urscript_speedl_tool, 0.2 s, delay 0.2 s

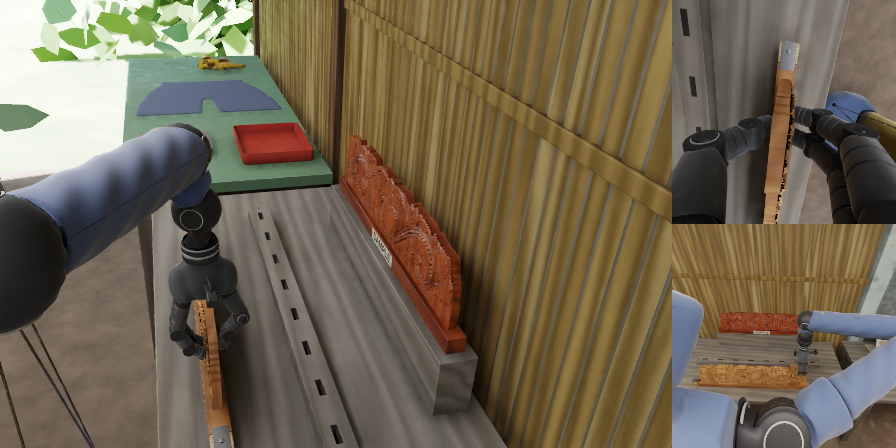R -194 715 853, 2 100 0, -95 2 -31, 14, tips 0 -21 175, 15 16 176, -15 14 178. Base. Camera 898, 2 48 88, 100 -4 0

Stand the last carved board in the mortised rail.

speedl(in_tool([0.003, 0.001, 0.003, 0.01, -0.01, 0.00]), a=5)
rq_move(255)
set_thumb([0.000, 0.000, 0.000])
set_index([0.000, 0.000, 0.000])
set_middle([0.000, 0.000, 0.000])
set_base([0.000, 0.000, 0.00])
